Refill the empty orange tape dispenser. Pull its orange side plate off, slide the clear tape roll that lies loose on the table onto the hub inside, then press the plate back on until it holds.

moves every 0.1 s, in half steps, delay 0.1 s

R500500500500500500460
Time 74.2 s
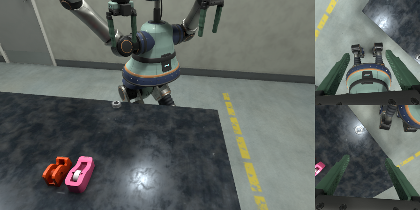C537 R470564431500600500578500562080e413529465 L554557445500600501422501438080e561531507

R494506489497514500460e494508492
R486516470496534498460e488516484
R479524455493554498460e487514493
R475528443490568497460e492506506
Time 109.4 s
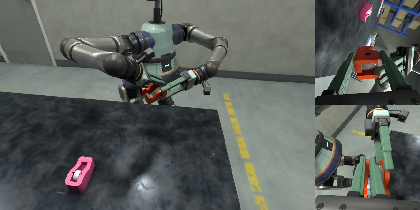C537 R507591408560555559540543419009e421566422 L506602399414523455501412453056e585584491

R504498502499494498500
R500500500499490496500
R497500500501486492500
R497500500501486492500
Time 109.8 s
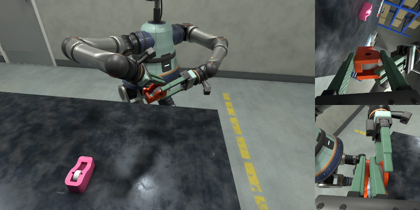C537 R508591408558554562545542421009e423565422 L505601399414523455501412453056e585584492

R497500500501490494500
R498500501500494497500
hold
R500500500
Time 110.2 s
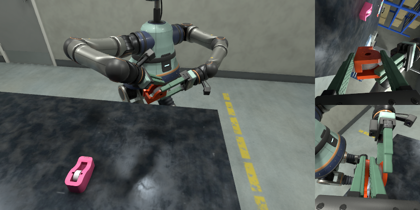C537 R507591408555551566552541425009e425565420 L505602399414523455501412453056e585584491

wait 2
R502502496
R504504492
R505506491
R505506491e512488498
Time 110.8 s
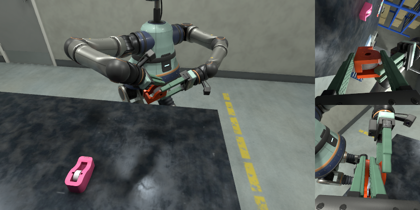C537 R508591407555551566552541425009e426565420 L505602399414523455501412453056e585584491

R505504491e513484500
R505504491e512488498
R507504489
R506506488
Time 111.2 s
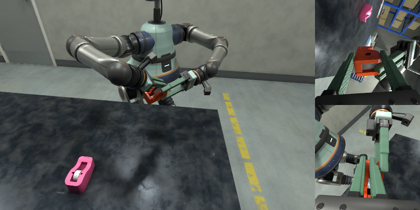C537 R509592406555551566552541425009e429563420 L506602398414523454502412453056e585584492

R506506488
R506506488
R504506489
hold
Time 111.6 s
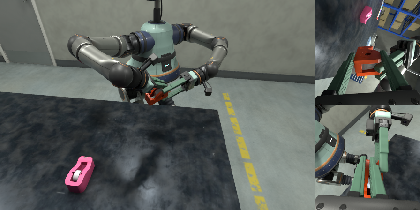C537 R510592405554550567553542426009e431562419 L507602397415524453502412453056e585584492

hold
R498502497
R494498502
R492496506
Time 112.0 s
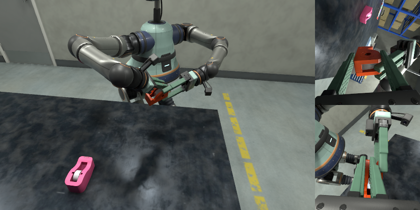C537 R510592405555550567552542426009e430562419 L507602397415524453502412452056e585584492

R494496505
R494498505
R495498504
R497498502
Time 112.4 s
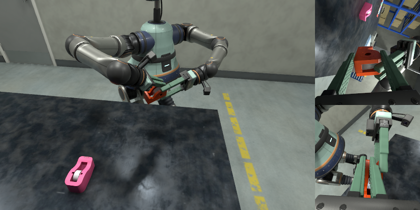C537 R508592406556551566552540425009e427563420 L505602399414523455502412453056e585584491

hold
hold
L504500499500500500516
hold
hold
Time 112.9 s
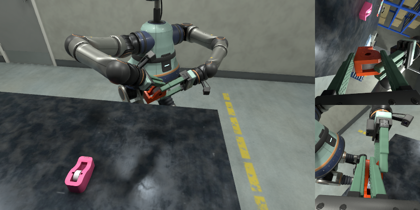C537 R508592407556551566552540425009e427563420 L505601399414523455502412453060e585584492

hold
R493502498 L507498505
R480504491 L524494514
R464508477498506504500 L540488522
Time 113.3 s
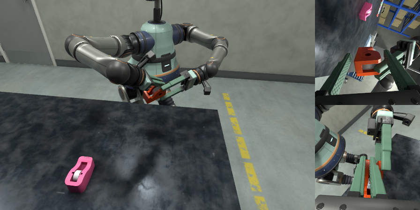C537 R507592407555551566552541425009e427563420 L506601399414523455502412453072e586584492

R452514462496514514500 L551486529
R442518446493526526500 L551486529
R434520433491540540500 L547488524
R426520423489548547500 L531490516
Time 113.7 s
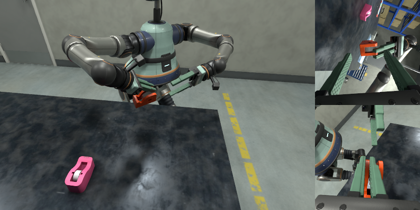C537 R497595398556559558539543418009e423563422 L516599404414523454502412453072e595582498

R424520420487552548500 L513496507
R425522419486556544500e482492517
R424520417483560539500e478498515 L500500500
R423518416482562535500
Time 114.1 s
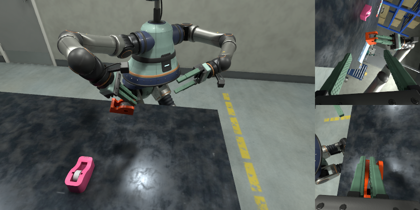C537 R481599381550581531490541409009e419561426 L521598407414523455502412453072e598582501

R423518416481564531500
R423518416478566527500
R421516417476566522500
R421514417472566517500
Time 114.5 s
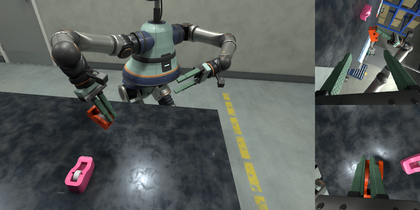C537 R465603363536593498441521422009e415560429 L521597407414523455502412453072e598582501

R421514417470566514500
R421512417469566509500e480520511
R421510417465564505500
R422512419463562501500
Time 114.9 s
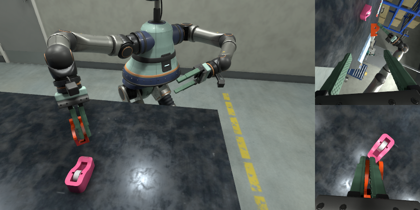C537 R447606345518592465409502459009e410563431 L521597407414523455502412453072e598582501

R425512422462560497500
R438522435466550496500
R457542455476534499500
R477558475486518501500
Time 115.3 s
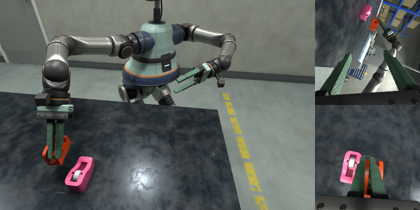C537 R431610328498579439400498502009e408567432 L520597407414523455502412453072e598582501

R491568489493508501500
R499564498
R501548502
R500532500
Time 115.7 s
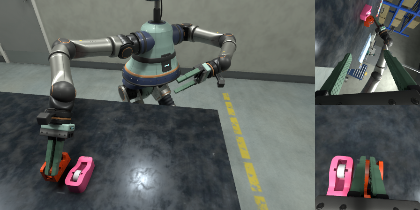C537 R428624325492575435401499511009e408571431 L520597407414523455502412453072e598582501

R500518500
R500508500
R501504502
R500504500
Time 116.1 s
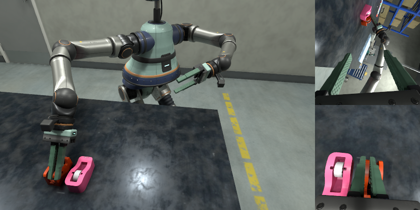C537 R428628325492575435401499511009e408572430 L521597407414523455502412453072e598582501

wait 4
R500500500
hold
hold
hold
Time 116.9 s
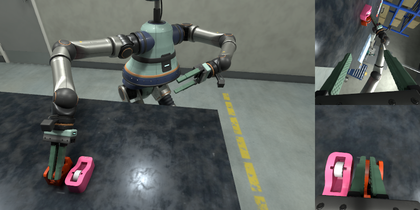C537 R429628325492575435401499511009e408572430 L521597407414523455502412453072e598582501

R500500500500500500510
R500500500500500500508
hold
hold
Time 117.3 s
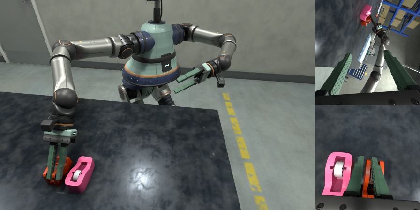C537 R429628325492575435401499511017e408572430 L520597407414523455502412453072e598582501

hold
R500496503
R500492510
R502486516
R502480519
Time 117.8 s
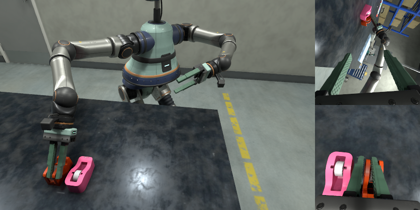C537 R429627326492575435401499511017e407573431 L521597407414523455502412453072e598582501

R502474522
R503468523502500499500e482562512
R506452523e494574502
R506438526e502552499 Le500500500
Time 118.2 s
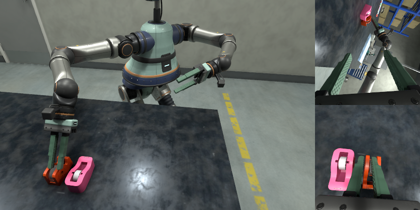C537 R429621331493575435401499510017e403581434 L520597407414523455502412453072e598582501

R501434527e500512500
R500440523e498490501
R503462513e500488497
R501486504
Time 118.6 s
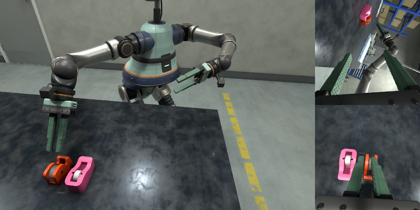C537 R430607336492575434401499510017e403587434 L521597407414523455501412453072e598582501

hold
R500500500
hold
hold
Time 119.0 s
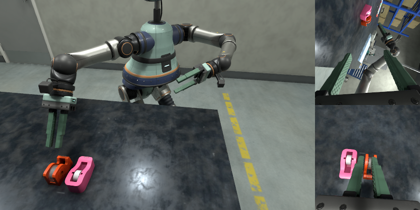C537 R430606337492575435401499511017e403587434 L520597407414523455502412453072e598582501

hold
hold
hold
hold
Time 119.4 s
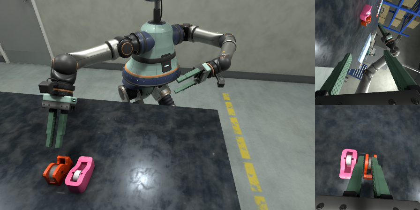C537 R430606337492575435401499511017e403587434 L520597407414523455502412453072e598582501

hold
hold
hold
hold
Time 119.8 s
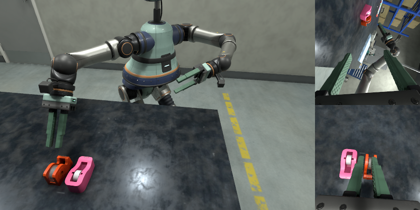C537 R430606337492575435401499511017e403587434 L521597407414523455502412453072e598582501

done
